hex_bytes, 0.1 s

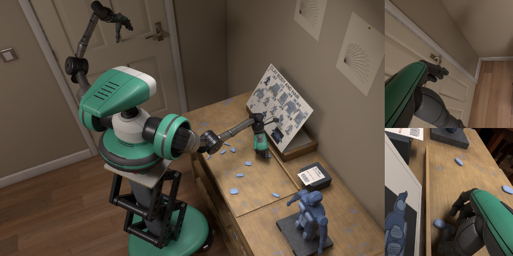R 280 1599 1216, 26 96 -2, -8 0 -100, 14, tips 17 26 106, 18 68 108, 6 43 74, -10 40 66, -22 39 60. L -437 1004 1580, 0 100 0, -47 0 -88, 96, tips 15 12 123, 21 -106 124, 4 -106 125, -13 -107 122, -28 -104 102. Base. Camera 1633, -6 74 67, 100 9 0

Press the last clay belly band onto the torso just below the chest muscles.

7F080B84D7F980181BDB0800800800800800800800800800800800800800800800800800800800800800000800800800800800800800800800800800800800800800800800800
